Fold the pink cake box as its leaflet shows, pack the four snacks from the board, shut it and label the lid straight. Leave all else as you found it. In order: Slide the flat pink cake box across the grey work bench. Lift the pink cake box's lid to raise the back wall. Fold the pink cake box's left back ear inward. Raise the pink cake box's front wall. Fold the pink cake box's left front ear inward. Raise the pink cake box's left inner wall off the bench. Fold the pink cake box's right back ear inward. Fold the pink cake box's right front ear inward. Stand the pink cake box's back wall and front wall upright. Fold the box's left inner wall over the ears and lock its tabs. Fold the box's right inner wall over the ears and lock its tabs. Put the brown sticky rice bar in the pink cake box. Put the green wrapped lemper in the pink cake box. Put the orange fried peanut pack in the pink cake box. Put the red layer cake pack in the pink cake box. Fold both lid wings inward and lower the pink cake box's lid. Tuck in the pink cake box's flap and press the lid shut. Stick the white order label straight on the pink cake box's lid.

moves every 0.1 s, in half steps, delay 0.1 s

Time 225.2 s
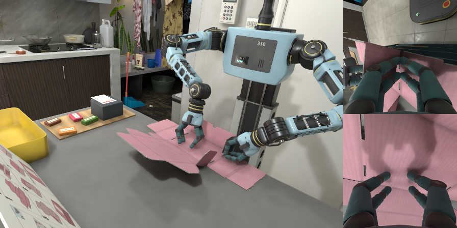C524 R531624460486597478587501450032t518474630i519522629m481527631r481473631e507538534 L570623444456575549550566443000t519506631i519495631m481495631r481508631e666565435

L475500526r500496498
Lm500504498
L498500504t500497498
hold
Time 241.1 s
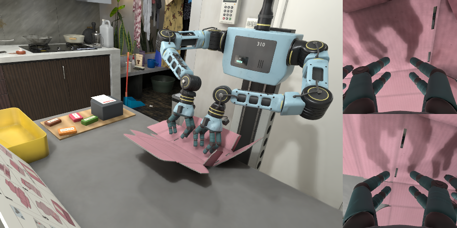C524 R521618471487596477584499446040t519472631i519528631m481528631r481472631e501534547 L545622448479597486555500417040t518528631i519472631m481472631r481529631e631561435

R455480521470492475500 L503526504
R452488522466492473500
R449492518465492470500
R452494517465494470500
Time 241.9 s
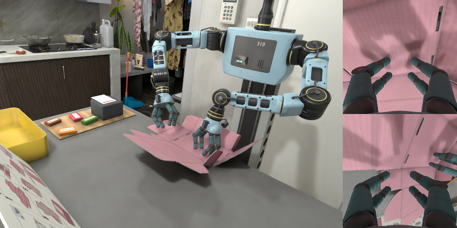C524 R506612477519580443580454463040t519472631i519528631m481528631r481472631e497537577 L545624448479597486555500417040t518529630i519474630m481477630r481524630e630563436

R451492519464492472500 Li500509499m500504499r500495499
R450492517464494472500 L503520499t501494500i500503500m500498501r500502501
R457492515465494475500 Lt501496500i500499501m500494501r500505501
R466494511470494479500 Lt501497501i500497502m500493502r500506502
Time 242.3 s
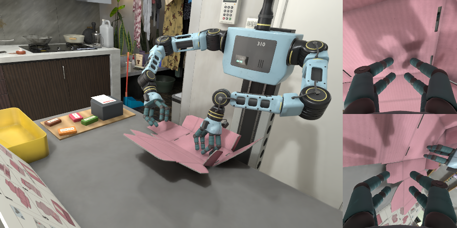C524 R498611480534562430572435477040t519472631i519528631m481528631r481472631e499544585 L546624448480597485555499417032t518528630i519480629m481483629r481518629e630563436

R480494506480496486500 Lt501498501i500496502m500494501r500506501
Li500495502m500495501
Lt501499501r500504501
Li500494502
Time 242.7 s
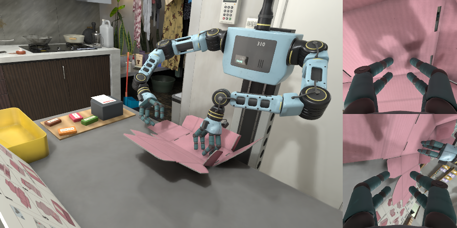C524 R494610482540551424567427486040t519472631i519528631m481528631r481472631e501549586 L546624448480597485555499416032t518528630i519479629m481476630r481524630e630563436

Lm500498500
hold
Lr500501500
R502500496 Lt501500501
R503502495 Lr500501500
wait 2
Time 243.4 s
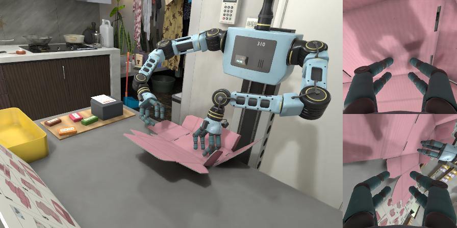C524 R494610481540551424567427487040t519472631i519528631m481528631r481472631e501550586 L546624448480597485555499416032t518528630i519479629m481474631r481526631e630563436

hold
R492514479 Lm500499500
R482530458e503536451
R474542442e509548434
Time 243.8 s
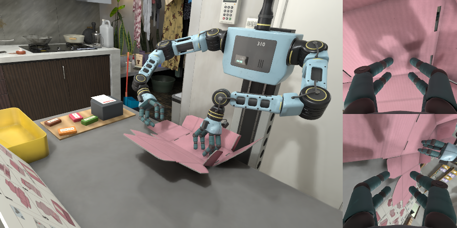C524 R494611479540551424567427487040t519472631i519528631m481528631r481472631e501550585 L546624448480597485555499416032t518528630i519479629m481473631r481527631e630563436

R476544442e512550431
R493532448
R512518455
R528506460
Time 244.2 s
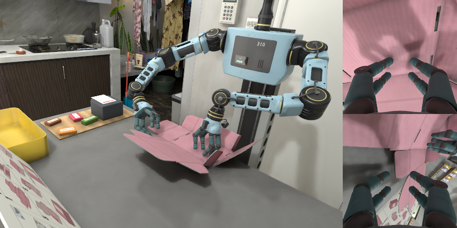C524 R490617470541551424567427487040t519472631i519528631m481528631r481472631e502558574 L546624448480597485555499416032t518528630i519479629m481473631r481527631e630563436

R533500467
R537484486
R540468508
R548450520
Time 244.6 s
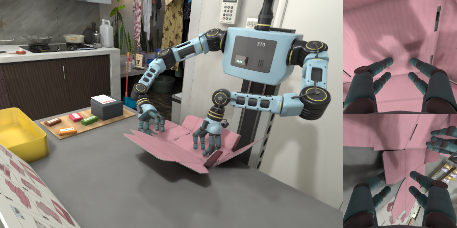C524 R496617466540551424567427486040t519472631i519528631m481528631r481472631e503559571 L546624448480597485555499416032t518527630i519479629m481473631r481527631e630563436

R560442519
R567444503500500500500
R569452479 Lt500499501m500501500
R564470453e491482472 Lt500498501i500497502m500502500r500499500
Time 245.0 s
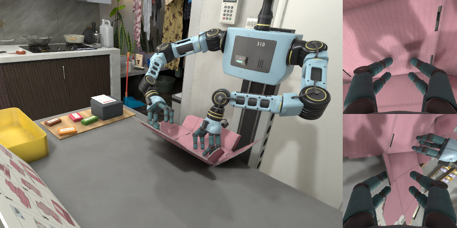C524 R506607468539552424568428486041t519471631i519528631m481528631r481472631e501554580 L545624448480597485555499416034t518528630i519478629m481473631r481527631e630563436

R556486433t500502499
R543506427
R531520433 Li500496501
R520520457t499502500 Lt500499500m500499500
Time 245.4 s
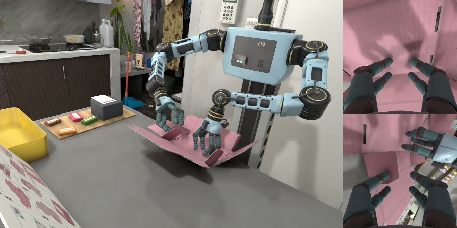C524 R515605458540551424568428486040t519472631i519528631m481528631r481472631e500552573 L546624448480597485555499417034t518528630i519478629m481474631r481526631e630563436

R510512478 Lr500501500
Li500496502
hold
Lt501500501
Rt501499500 Li500496502
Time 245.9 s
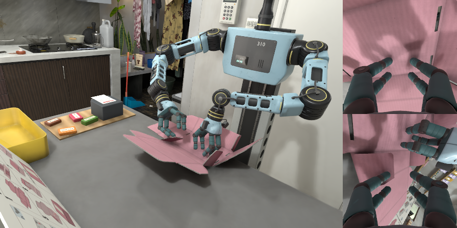C524 R516607454540551424568428486039t518473631i519528631m481528631r481472631e501554567 L546624448480597486555499417034t518528630i519478629m481474631r481527631e630563436

Lt500498501i500497502m500501500r500499500
Lm500502500r500498500
hold
Lm500501500r500499500
Rt500499501 Lt501499501i500496501m500499500r500501500
Rt500498501
hold
Lt500500501r500501500
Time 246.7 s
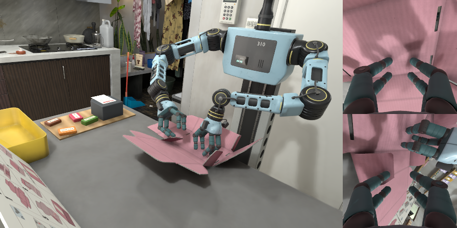C524 R516607454540551424568428486040t519472631i519528631m481528631r481472631e501554567 L546624448480597486555499417034t518527630i519478629m481475631r481526631e630563436

Li500496502
Lm500499500
hold
R499500502t500505500i500495500m500496500r500504500 Li500495502r500501500
R489488519501500498500
R474476541504500495500t500506499m500496500r500504500
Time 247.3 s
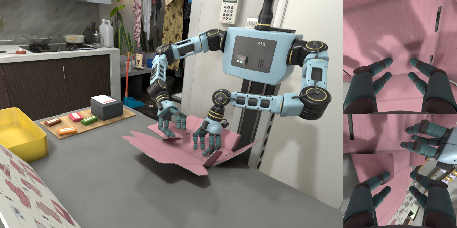C524 R516607454539551424568428486039t519473632i519527631m481527631r481473631e501554567 L546624448480597486555499417034t518527630i519478629m481474631r481527631e630563436

R453464568517502492500t500506499i500495500m500496500r500504500
R440462587529504489500t500505500i500496500m500496500r500504500e485444555
R438472599542506486500t500504500i500496500m500496500r500504500
R453490606547508484500t500504500i500496500m500496500r500504500
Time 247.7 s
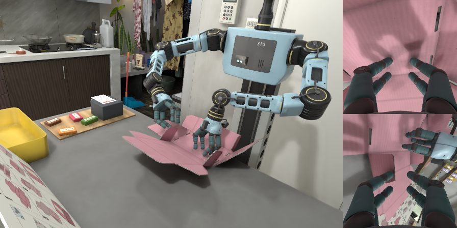C524 R510602464540556427565427480025t519480631i519521631m481522631r481478631e499549575 L546624448480597486555499417034t518527630i519478629m481473631r481527631e630563436

R485518608545506488500t500505500i500496500m500496500r500504500
R516542607539504492500i500496500m500496500r500504500
R537556606531502495500t500504500i500496500m500496500r500504500
R541560605529502496500t500505500i500496500m500496500r500504500
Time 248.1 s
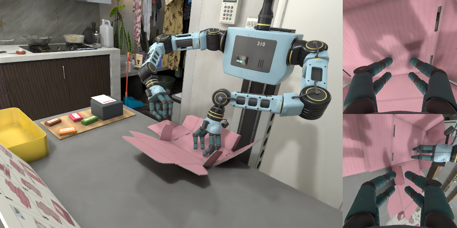C524 R505604482542569442558430459016t519486631i519517631m481518631r481482631e499542585 L546624448480597486555499417034t518527630i519478629m481473631r481527631e630563436

R544558604526500497500t500505500i500496500m500496500r500504500
R547556603525500498500t500505500i500496500m500496500r500504500
R559548600519500502500t500505500i500496500m500496500r500504500
R571538597514500504500t500505500i500496500m500496500r500504500
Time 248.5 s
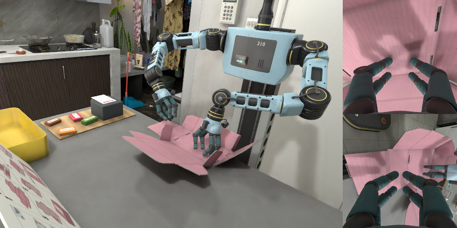C524 R513614501543577452556436448005t519491631i519513631m481513631r481487631e501540595 L546624448480597486555499417034t518527630i519478629m481473631r481527631e630563436

R582528594508500506500i500496500m500496500r500504500
R585524588504500506500i500496500m500496500r500504500
R577520567i500495500m500496501r500504501
R568516538499498502500i500501500m500496501r500504501
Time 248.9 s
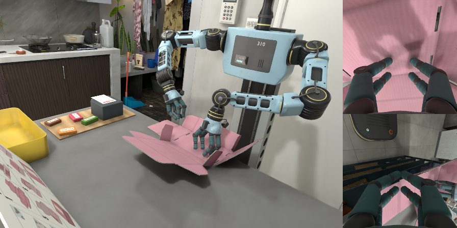C524 R525620518539581457558441444000t519495631i519509631m481509631r481491631e507537607 L546624448480597486555499417034t518527630i519478629m481473631r481527631e630563436

R560514499496498498500i500499499m500498500r500502500
R550510468493498497500t500504498i500493497m500495497r500505497
R526506453494498495500t500512494i500481491m500484491r500516491
R498504448494500493500t500514493i500478489m500481489r500519489e477514460
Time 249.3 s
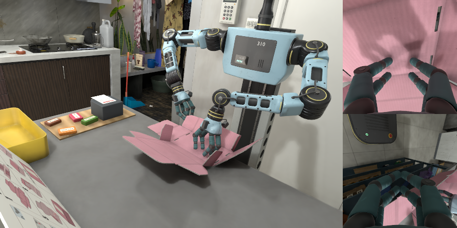C524 R536622521540580455559440445000t519495631i519509631m481507631r481493631e508537609 L546624448480597485555499417034t518528630i519478629m481473631r481527631e630563436

R470504446495500491500t500507497i500489496m500491496r500509496
R454500439495500491500t500502499i500495498m500498499r500502499
R453500430499500493500i500496498
R464498421501500494500t500502499
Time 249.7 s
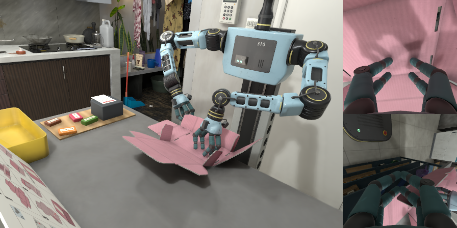C524 R534623512543577453556436448000t519496631i519508631m481506631r481494630e504540602 L546624448480597485555499417034t518528630i519478629m481473631r481527631e630563436

R479498417504500495500
R493498415
R507498415t500502498
R518500418
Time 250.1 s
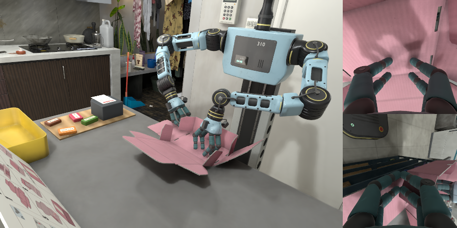C524 R529623498546576454554435447000t519495631i519508631m481507631r481493631e500544590 L546624448480597485555499417034t518528630i519478629m481473631r481527631e630563436

R530500426t500502499i500496498
R538500438
R530500459
hold
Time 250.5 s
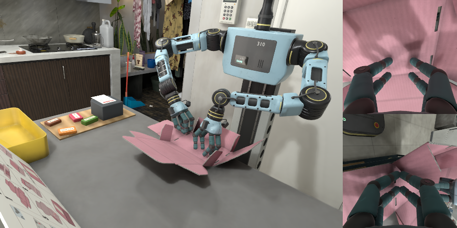C524 R533622485546576454554435447000t519494631i519506630m481506631r481493631e499547578 L546624448480597486555499417034t518528630i519478629m481473631r481527631e630563436

R507500494t500502499
Ri500497499
hold
hold
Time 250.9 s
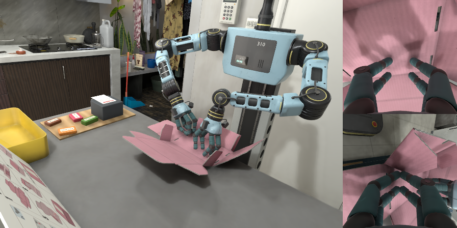C524 R535622483546576454554435447000t519494631i519507630m481506631r481493631e499548576 L546624448480597486555499417034t518527630i519478629m481473631r481527631e630563436

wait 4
Ri500498499
hold
hold
R481498518t500500499i500500499m500500499r500501499e499490517
R459494536t500491500i500508500m500507500r500493500e500484538
R437490554t500482501i500516501m500516501r500484501
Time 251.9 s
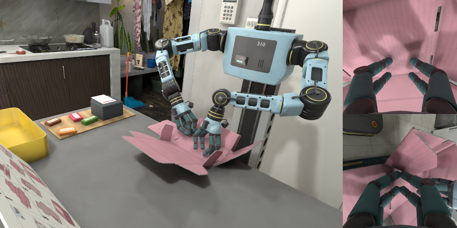C524 R534622483546576454554435447000t519494631i519508630m481507631r481493631e499547577 L546624448480597486555499417034t518527630i519478629m481473631r481527631e630563436

R428486559502500501500t500481501i500517501m500517501r500483501
R436468538509500509500t500488500
R446444508517500515500
R453416478526500525500t500499500i500502500
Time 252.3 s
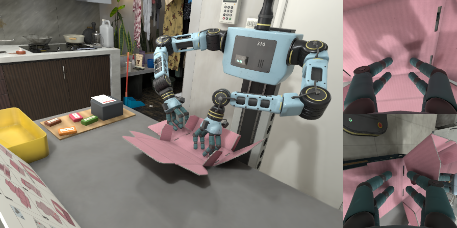C524 R523620493545577455555436446032t519475631i519523631m481522631r481478631e499544586 L546624448480597485555499417034t518528630i519478629m481473631r481527631e630563436

R454398461532500530500
R457394447535502538500t500501500e484444417
R463404432537502544500i500499500e487436390
R482434410536502550500m500499500e499444356
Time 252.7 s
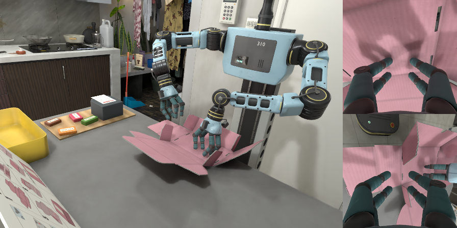C524 R515604488532589469564455437035t519474631i519525631m481525631r481475631e497536579 L546624448480597486555499417034t518528630i519478629m481473631r481527631e630563436

R500468396533504553500t500501500r500501500e515456339
R509514409524502544500i500499500
R507552437516502532500
R503576470
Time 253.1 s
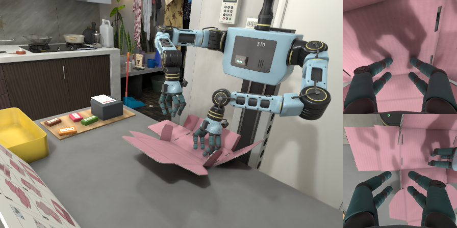C524 R512598474505599487571487431033t519476631i519525631m481524631r481476631e498529555 L546624448480597486555499417034t518527630i519478629m481473631r481527631e630563436

R502580492
R500558500
hold
R500510500499500502500
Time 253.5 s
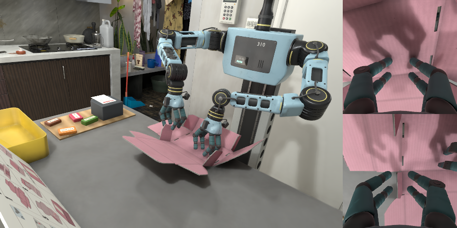C524 R513610470498600491571495430032t519476631i519524631m481524631r481476631e500534547 L546624448480597486555499417034t518527630i519477629m481473631r481527631e630563436

R501502498
hold
Rm500493500r500507500
Rm500487496r500514496
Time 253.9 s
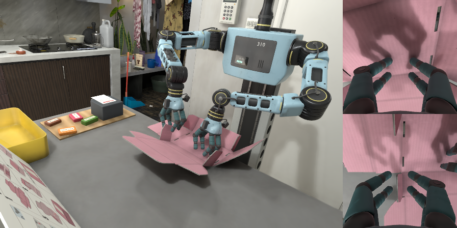C524 R513611470497600490571495430032t519476631i519524631m481524631r481476631e501534547 L546624448480597486555499417034t518527630i519477629m481473631r481527631e630563436

Rm500487496r500513496
Rm500487495r500513495
Rm500487495r500513495
Rm500488494r500512494
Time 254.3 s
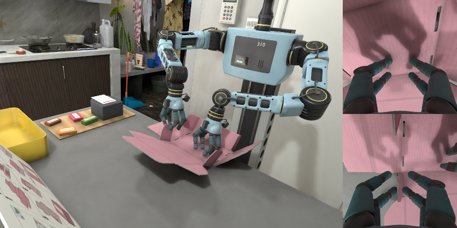C524 R513611470497600490571495430032t519476631i519524631m481511628r481489628e501534547 L546624448480597486555499417034t518527630i519477629m481473631r481527631e630563436

Rm500488494r500512494
Rr500512494
Rm500488494
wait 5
R497500501
hold
hold
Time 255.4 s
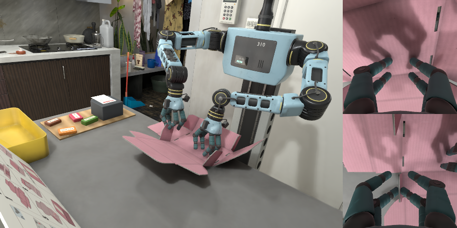C524 R513611470497600490571495430032t519476631i519524631m481507626r481493627e501534547 L546624448480597486555499417034t518527630i519477629m481473631r481527631e630563436

hold
R515500511
R529504522
R540508532
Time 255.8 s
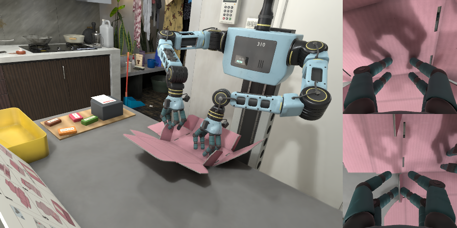C524 R513611471497599490571495430032t519476631i519524631m481507626r481493627e500534548 L546624448480597486555499417034t518527630i519477629m481473631r481527631e630563436

R543514536e494496517
R543524536
R540532532
R539538529
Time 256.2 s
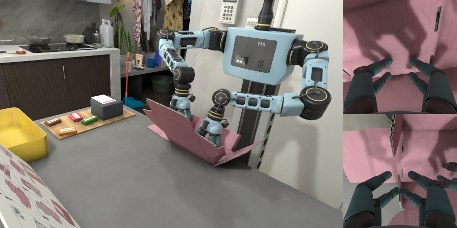C524 R520613477497599490571495430032t519476631i519524631m481507626r481493627e499534551 L546624448480597486555499417034t518527630i519477629m481473631r481527631e630563436

R534540527 L504516502
R523530517 L505494504502498501500
R511518510 L508464506502494501500
L510422507503490499500
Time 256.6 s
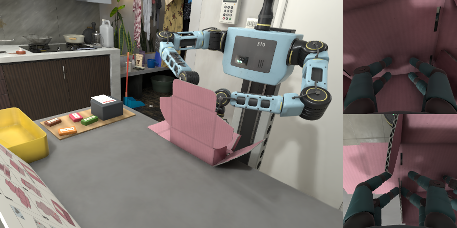C524 R525618480497599490571495430032t519476631i519524631m481507626r481493627e499536552 L546623448480597486556499417036t518527631i519476630m481473631r481527631e630563436

L514388509504488497500t501501500i500497500m500498500r500501500
R503506504 L523384522506486496500e498460481
R503506504 L530400540509484500500i500499500e503468484
L542438570514484504500
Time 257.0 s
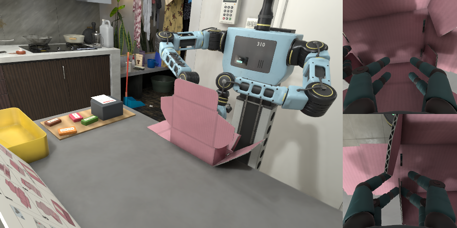C524 R525618481497599490571495430032t519476631i519524631m481507626r481493627e499536552 L549606450482597487562501421040t519528631i519472631m481472631r481528631e631558433

L553474595518484508500
L558496611520484509500
L561504615522484510500
L562502617521484512500
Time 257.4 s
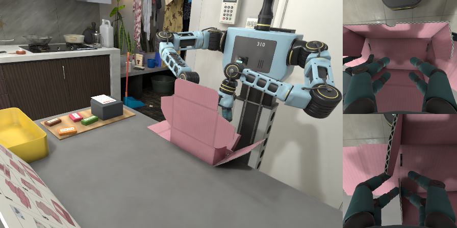C524 R526618481497599490571495430032t519476631i519524631m481507626r481493627e499536552 L557601466478597494569511428041t519528631i519472631m481472631r481528631e634559432

L562502617521484512500
L559506616519486511500
L548518609520488509500
L518550590514490507500
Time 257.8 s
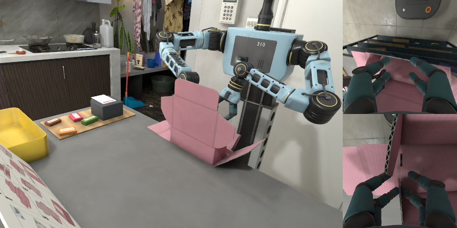C524 R526618481497599490571495430032t519476631i519524631m481507626r481493627e499536552 L567601486471596503574524437041t519528631i519472631m481472631r481528631e638565435

L486576564
L470578541
L470560521
L470530497
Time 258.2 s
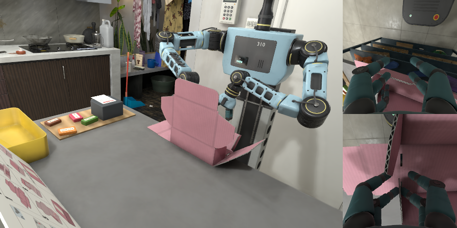C524 R526618481497599490571495430032t519476631i519524631m481507626r481493627e499536552 L565613497469595506575529441041t519528631i519472631m481472631r481528631e637573441

L469510477
L465500466
L464500463m500500501
L468510465
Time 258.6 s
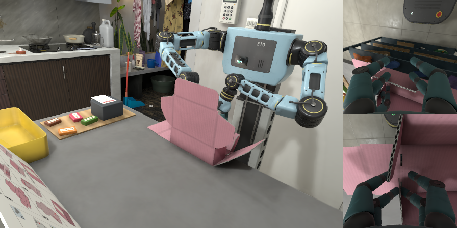C524 R526618481497599490571495430032t519476631i519524631m481507626r481493627e499536552 L559615494468595507575529441041t519528631i519472631m481471630r481528631e635573442

L471516469m500501501
L482514481
L491510491
hold
